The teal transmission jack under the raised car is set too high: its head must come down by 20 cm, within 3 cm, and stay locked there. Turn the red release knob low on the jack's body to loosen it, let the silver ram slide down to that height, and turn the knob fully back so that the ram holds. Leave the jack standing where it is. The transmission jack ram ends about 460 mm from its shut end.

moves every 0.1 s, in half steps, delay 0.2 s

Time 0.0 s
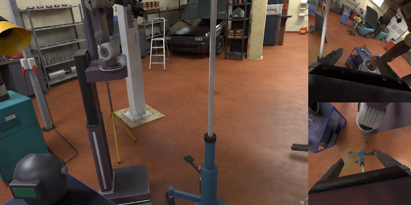C524 R464535592500600500489500599110e414498614 L471530682514533407407472476110e415497703

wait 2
R500506500e500506500 L500506500e500506500
R500514500e500514500 L500514500e500514500
R502520501e500522500 L502520501e500522500
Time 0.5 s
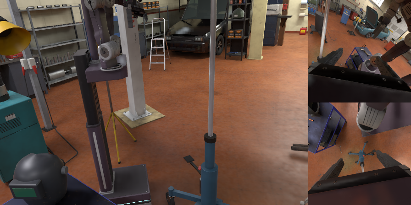C524 R464535592500600500489500599110e414498614 L471530682514533407407472476110e415497703

R502526501e501528498 L502526501e500528500
R500532500e500534500 L500532500e500534500
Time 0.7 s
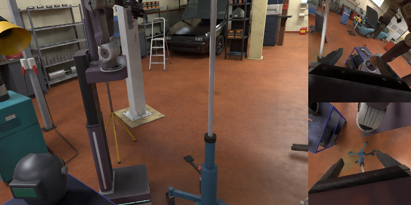C524 R464537592500600500489500599110e414500614 L471532682514533407407472476110e415499703

R500538500e500540500 L500538500e500540500
R500544500e500542500 L500544500e500542500
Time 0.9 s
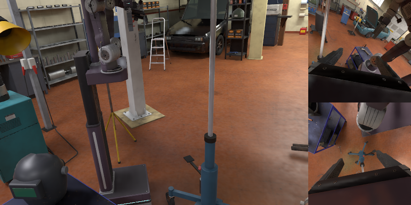C524 R464541592500600500489500599110e414503614 L471535682514533407407472476110e415502703

R502550501e497544501 L501550498e502542501
R503552499e495542502 L503552499e502542501
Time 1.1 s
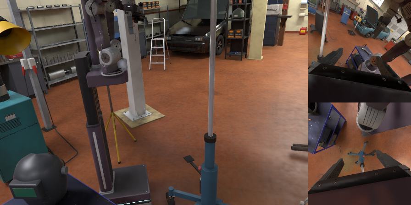C524 R464545592500600500489500599110e414507614 L471540682514533407407472476110e415506703

R500546500e497542501 L502546501e502542501
R500542500e500542500 L500544500e500542500
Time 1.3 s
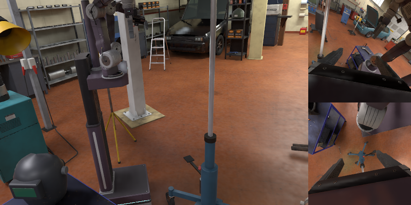C524 R464551592500600500489500599110e413511614 L471545682514533407407472476110e415510703

R500542500e500542500 L500542500e500542500
R500542500e500542500 L500540500e500542500
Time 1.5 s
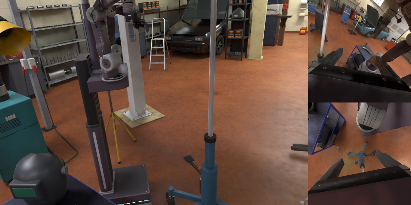C524 R464554592500600500489500599110e413516615 L471549682514533407407472476110e416515703

R500542500e500542500 L500540500e500542500
R502538501e503542499 L500540500e500542500
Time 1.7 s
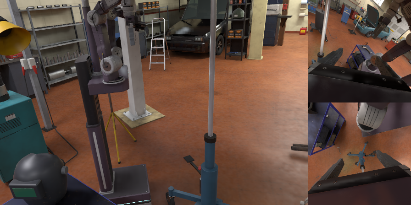C524 R464559592500600500489500599110e413520615 L471554682514533407407472476110e416519703

R503540499e501542498 L500542500e500542500
R501540498e500542500 L500540500e500542500
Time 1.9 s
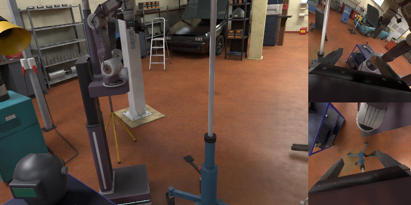C524 R464563592500600500489500599110e413525615 L471558682514533407407472476110e416524703

R500540500e500542500 L500538500e500542500
R500542500e500542500 L502542501e500542500
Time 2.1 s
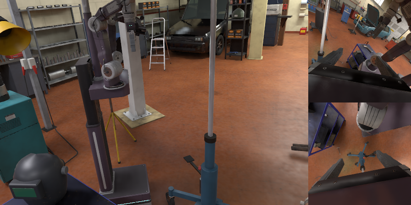C524 R464569592500600500489500599110e413529615 L471564682514533407407472476110e416528703

R500542500e500542500 L502542501e500542500
R500540500e500542500 L500540500e500542500
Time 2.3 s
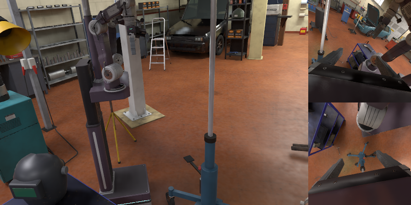C524 R464573592500600500489500599110e413534615 L471568682514533407407472476110e415532703

R502540501e500542500 L500540500e500542500
R500544500e500542500 L501544498e500542500
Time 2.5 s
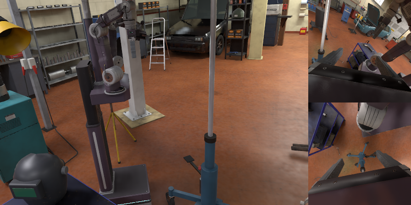C524 R464578592500600500489500599110e413538615 L471573682514533407407472476110e416537703

R500544500e500542500 L501544498e500542500
R500540500e500542500 L500540500e500542500
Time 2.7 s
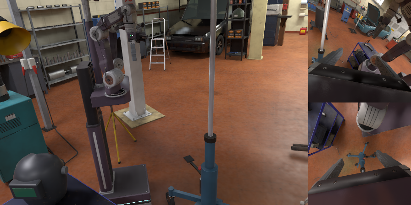C524 R464582592500600500489500599110e413543615 L471577682514533407407472476110e416541703

R502538501e501542498 L500540500e500542500
R502540501e503542499 L502540501e500542500
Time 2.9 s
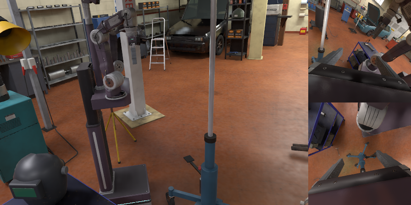C524 R464587592500600500489500599110e413547615 L471582682514533407407472476110e416546703

R500544500e500542500 L502542501e500542500
R500542500e500542500 L500542500e500542500
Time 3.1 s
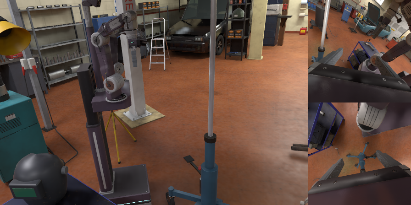C524 R464591592500600500489500599110e413552615 L471586682514533407407472476110e415550703

R500540500e500542500 L500540500e500542500
R500542500e500542500 L500542500e500542500
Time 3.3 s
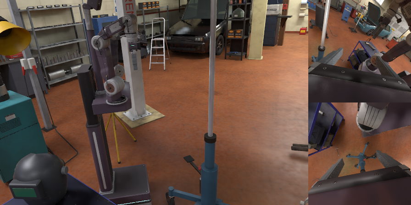C524 R464596592500600500489500599110e413556615 L471591682514533407407472476110e416555703

R501542498e500542500 L500542500e500542500
R501542498e500542500 L500542500e500542500
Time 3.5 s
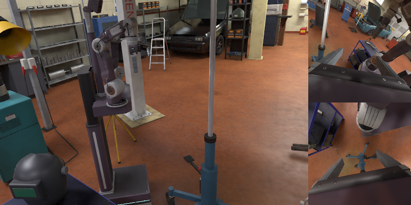C524 R464600592500600500489500599110e413561615 L471595682514533407407472476110e416559703

R502538501e503542499 L500538500e500542500
R502540501e501542498 L500540500e500542500
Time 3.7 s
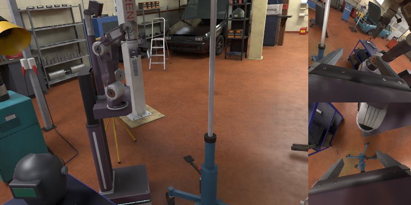C524 R464605591500600500489500599110e413565615 L471599682514533407407472476110e416564703

R500540500e500542500 L502540501e500542500
R500544500e499542502 L502544501e500542500
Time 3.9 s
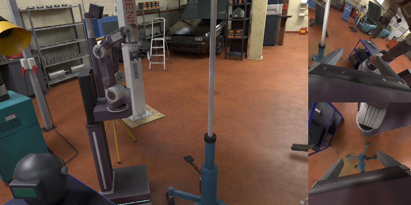C524 R464608592500600500489500599110e413569615 L471603682514533407407472476110e415568703

R500542500e500542500 L501542498e500542500
R500540500e500542500 L501542498e500542500
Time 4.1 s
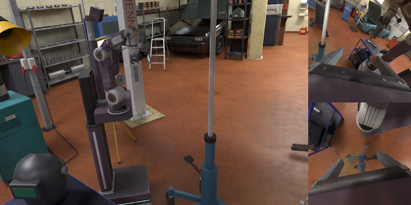C524 R464612592500600500489500599110e413574614 L471607682514533407407472476110e415573703

R500540500e500542500 L500540500e500542500
R500542500e500542500 L500540500e500542500
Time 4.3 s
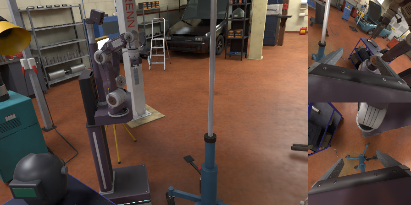C524 R464618592500600500489500599110e413578615 L471613682514533407407472476110e416577703

R500542500e500542500 L500542500e500542500
R502540501e500542500 L500542500e500542500
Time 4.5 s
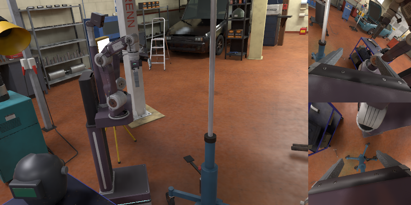C524 R464622592500600500489500599110e413583615 L471617682514533407407472476110e415582703

R502538501e503542499 L502540501e500542500
R500536500e503542499 L502534501e500542500
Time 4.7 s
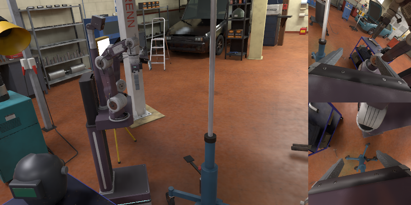C524 R464627592500600500489500599110e413587615 L471622682514533407407472476110e415586703

R500530500e505540498 L500528500e498540499
R500522500e505530498 L500522500e498530499
